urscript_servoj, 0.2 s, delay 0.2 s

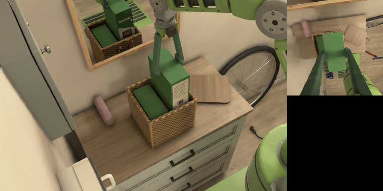R joints -22 28 84 -1 70 22, 620 222 399, -2 -2 -100, 1 -100 2, 89. Torso joints 112. Camera -107 649 1307, 56 -23 -80, -47 -88 -8
servoj([-0.3907, 0.4859, 1.4581, -0.0148, 1.2231, 0.3885])
rq_move(94)
set_torso([0.112])

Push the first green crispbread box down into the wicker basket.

servoj([-0.4229, 0.5761, 1.5283, -0.0717, 1.0912, 0.4519])
rq_move(100)
